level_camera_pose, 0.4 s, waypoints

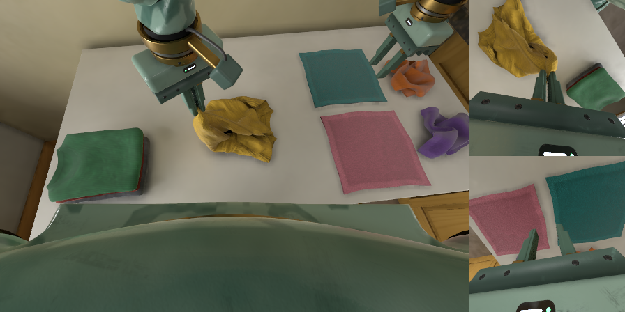R 368 332 372, 1 100 -1, -12 1 99, 34. L -72 276 208, 0 100 0, -81 0 -59, 5. Base. Head 0 69. Camera 1290, 0 93 36, 100 0 0
R592583343501600499488501599034 L482569302500600500419500441005 B500500500 E500500

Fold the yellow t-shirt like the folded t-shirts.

L471573301499600500441500419000
